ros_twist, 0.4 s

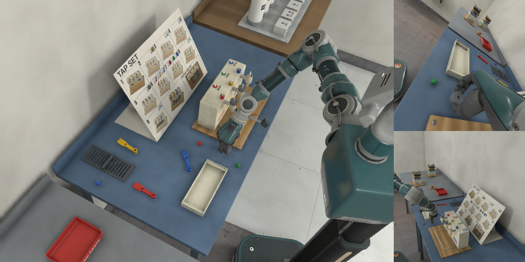R 349 -313 846, 0 0 -100, 57 82 0, 26, tips 14 24 124, 24 64 126, 6 66 125, -11 43 56, -22 42 51. Base. Camera 469 510 2042, 1 -60 -80, -99 -11 7

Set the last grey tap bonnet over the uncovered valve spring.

twist: {linear: {x: -0.057, y: -0.138, z: 0.174}, angular: {x: 0.00, y: 0.00, z: 0.17}}
gripper: {position: 0.011}
thumb: {thumb_x: 0.001, thumb_y: 0.013, thumb_z: -0.004}
index: {index_x: -0.001, index_y: -0.006, index_z: -0.001}
middle: {middle_x: 0.000, middle_y: -0.005, middle_z: -0.003}
ring: {ring_x: 0.000, ring_y: 0.000, ring_z: 0.000}
little: {little_x: 0.000, little_y: 0.000, little_z: 0.000}
cmd_vel: {linear: {x: 0.000, y: 0.000}, angular: {z: 0.000}}
